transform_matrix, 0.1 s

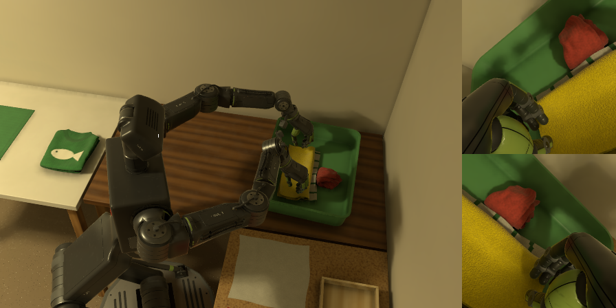R 585 102 841, -4 2 -100, 93 -36 -4, 13, tips 15 33 124, 21 61 125, 4 61 126, -12 61 122, -28 63 109. L 675 300 844, -5 2 -100, -91 40 6, 14, tips 15 -33 124, 21 -61 125, 4 -61 125, -13 -62 122, -28 -63 109. Base. Camera 53 -989 2248, 17 67 -72, 97 -23 2
right matrix: 0.363 0.931 -0.037 0.585 0.932 -0.362 0.021 0.102 0.007 -0.042 -0.999 0.841; gripper: 0.013; thumb: 0.015 0.033 0.124; index: 0.021 0.061 0.125; middle: 0.004 0.061 0.126; ring: -0.012 0.061 0.122; little: -0.028 0.063 0.109
left matrix: -0.405 -0.913 -0.051 0.675 -0.914 0.404 0.022 0.300 0.000 0.056 -0.998 0.844; gripper: 0.014; thumb: 0.015 -0.033 0.124; index: 0.021 -0.061 0.125; middle: 0.004 -0.061 0.125; ring: -0.013 -0.062 0.122; little: -0.028 -0.063 0.109
base: 0.000 0.000 0.000

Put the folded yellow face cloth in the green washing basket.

right matrix: 0.372 0.923 -0.095 0.564 0.928 -0.369 0.049 0.108 0.010 -0.107 -0.994 0.840
left matrix: -0.405 -0.908 -0.110 0.658 -0.914 0.402 0.050 0.312 -0.001 0.121 -0.993 0.842; gripper: 0.013; thumb: 0.015 -0.032 0.124; ring: -0.013 -0.063 0.122
